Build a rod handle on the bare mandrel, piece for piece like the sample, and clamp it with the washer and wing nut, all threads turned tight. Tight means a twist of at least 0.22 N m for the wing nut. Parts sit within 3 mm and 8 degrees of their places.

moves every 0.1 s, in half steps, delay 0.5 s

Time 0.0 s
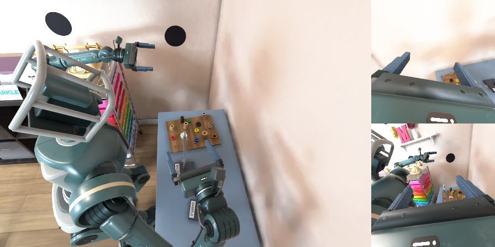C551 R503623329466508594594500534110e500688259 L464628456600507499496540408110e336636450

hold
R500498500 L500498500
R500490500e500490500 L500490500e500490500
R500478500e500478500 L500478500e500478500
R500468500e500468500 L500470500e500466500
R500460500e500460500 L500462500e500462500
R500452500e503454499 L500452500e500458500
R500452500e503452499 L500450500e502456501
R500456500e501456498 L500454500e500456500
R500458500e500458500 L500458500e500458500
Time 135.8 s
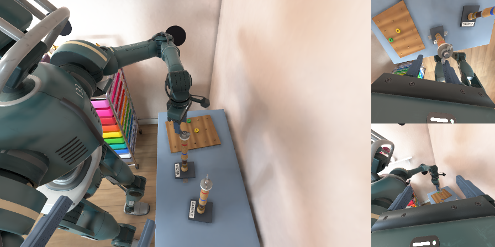C551 R476569271524508597597500476110e435634214 L497648371501600500466500406050e476604442

L498500452501472498500
L469500461499474497500
L450500475498476499500
L460500489499484502500
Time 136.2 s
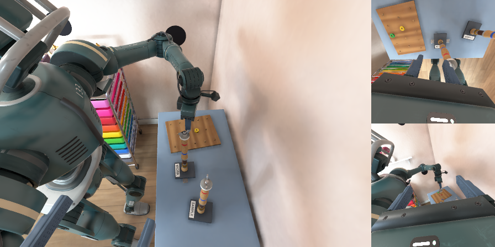C551 R476569271524508597597500476110e435634214 L506648372499600500484500401050e478605441

hold
hold
hold
L501500491
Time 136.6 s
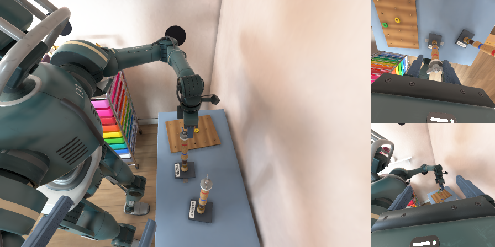C551 R476569271524508597597500476110e435634214 L502648363501600500507500400050e483606434

L502500485
L503500488
hold
hold
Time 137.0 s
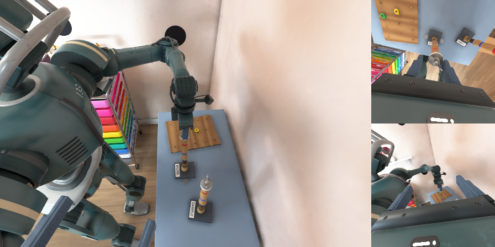C551 R476569271524508597597500476110e435634214 L500648363500600500509500400050e483606434

L500500500500500500460
L500500500500500500460
L500500500500500500460
L500500500500500500461
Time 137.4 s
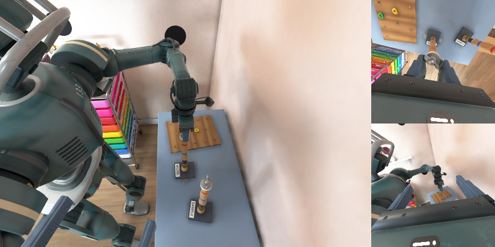C551 R476569271524508597597500476110e435634214 L501648360500600500509500400050e484607432

hold
hold
hold
hold
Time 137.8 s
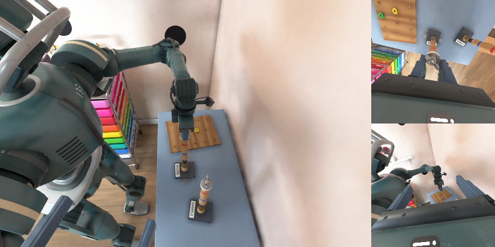C551 R476569271524508597597500476110e435634214 L500648360500600500509500400030e484607432

hold
hold
L500500496498546499500
L500500496498590499500
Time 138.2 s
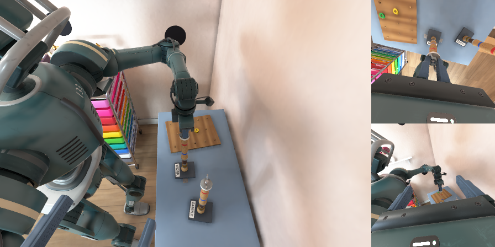C551 R476569271524508597597500476110e435634214 L501648361500600500510500400017e484606432

L500500496498606499500e501488503
L499500497498606499500
L499500497499606502500
L499500497499608502500
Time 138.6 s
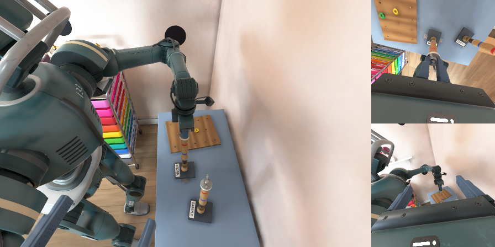C551 R476569271524508597597500476110e435634214 L501648361500600500496500400017e484606432

L501500498498606499500
L501500498498606499500
L501500498500604500500
L503500499500606500500
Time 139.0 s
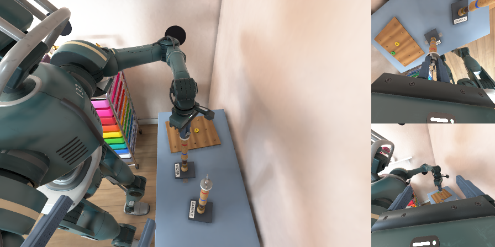C551 R476569271524508597597500476110e435634214 L501648361500600500433500426017e484605433

L503500499499606502500
L503500499499604502500
L503500499498604499500
L504500498498606499500
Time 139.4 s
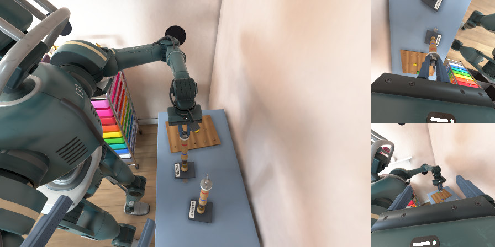C551 R476569271524508597597500476110e435634214 L500648360500600500400500497017e484605433

L505500499498606499500
L505500499498598499500e501488498
L506500497498560499500
L505500496498522499500
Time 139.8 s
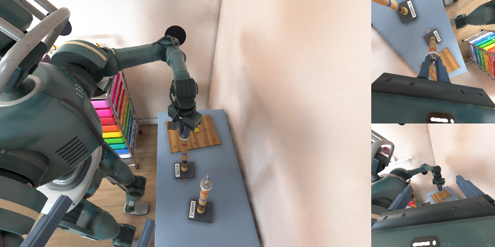C551 R476569271524508597597500476110e435634214 L500648361500600500436500577017e484604433

hold
hold
L502500497498536499500
L502500497498564499500
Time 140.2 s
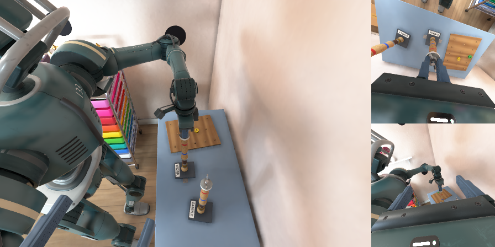C551 R476569271524508597597500476110e435634214 L500648361499600500493500600018e484603433

L502500497500552500500
hold
hold
L502500497498514499514
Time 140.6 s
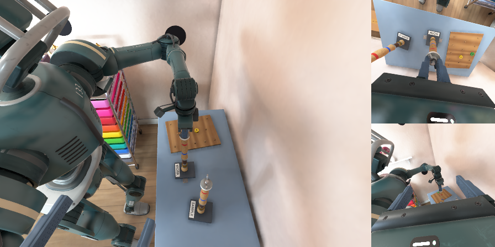C551 R476569271524508597597500476110e435634214 L500648361500600500504500600020e484603433

hold
L502500497500514500500
hold
L500498500
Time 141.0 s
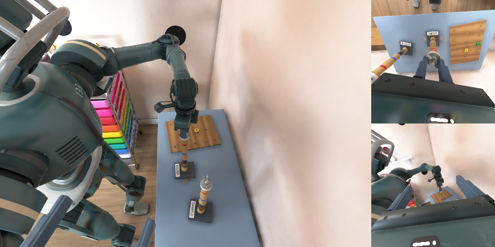C551 R476569271524508597597500476110e435634214 L500648361499600500521500598026e484603433

L500478500
L499456502
L490444513496500495500
L478442531492500493500
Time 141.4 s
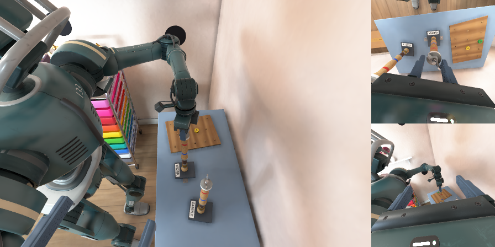C551 R476569271524508597597500476110e435634214 L501648360500600500526500596040e484603433

L460458549487500490500
L451480562484500488500
L448492567482500487500
L450492563482500487500
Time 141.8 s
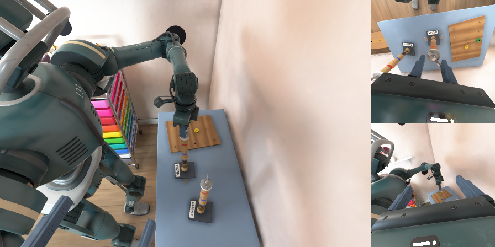C551 R476569271524508597597500476110e435634214 L500642361500600499528501596040e485601433

L460492549487500490500
L480496527494500494500
L494500510
L501500503
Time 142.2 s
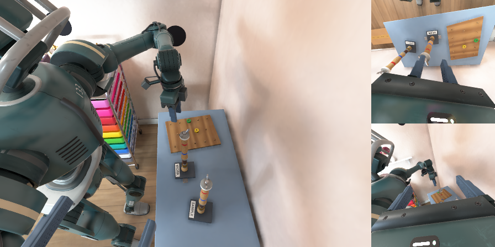C551 R476569271524508597597500476110e435634214 L490634374510599487528510596040e466597452

hold
hold
hold
hold
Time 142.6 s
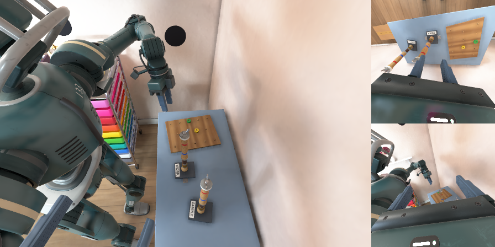C551 R476569271524508597597500476110e435634214 L484633381516597481529514595040e451596461

hold
hold
hold
hold
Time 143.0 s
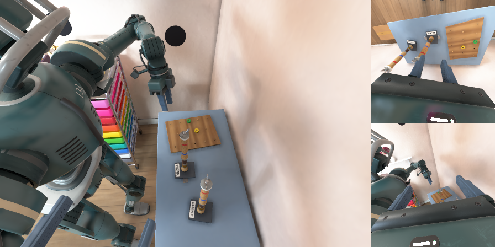C551 R476569271524508597597500476110e435634214 L484633381515597481529514595040e451596461

hold
hold
hold
hold
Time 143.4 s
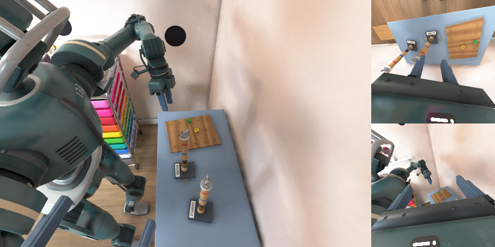C551 R476569271524508597597500476110e435634214 L484633381515597481529514595040e451596461

done
